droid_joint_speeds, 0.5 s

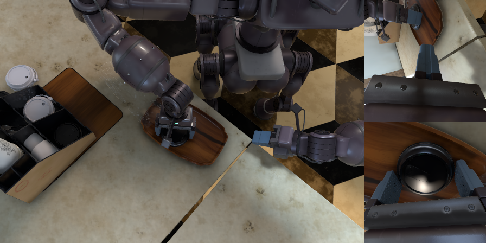R joints -12 94 37 136 -107 68 59, 529 -393 783, 17 -1 -99, -15 -99 -2, 94. L joints 105 41 -64 107 107 -44 51, 592 -157 860, -34 -82 -46, 16 44 -89, 0. Torso joints 51. Camera 901 -450 1760, -38 8 -92, 6 100 6

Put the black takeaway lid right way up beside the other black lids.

[0.00, -0.01, 0.00, 0.00, 0.00, 0.00, -0.01, 0.43, 0.00, 0.00, 0.00, 0.00, 0.00, 0.00, 0.00, 1.00, 0.000]
